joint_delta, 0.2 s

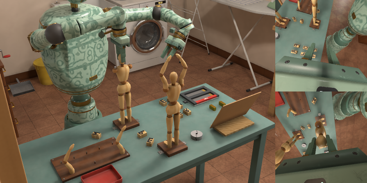R joints 119 21 -93 91 -107 116 -40, 456 -61 387, 0 1 -100, -95 31 1, 32. L joints 92 65 -88 89 162 -97 124, 455 281 277, -15 -69 -71, -97 25 -4, 41. Torso joints 363. Base. Camera 1588 -1140 1049, -61 63 -48, 74 67 -4

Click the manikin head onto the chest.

R487502496506495489507487 L500497500496501498500500 B500500500
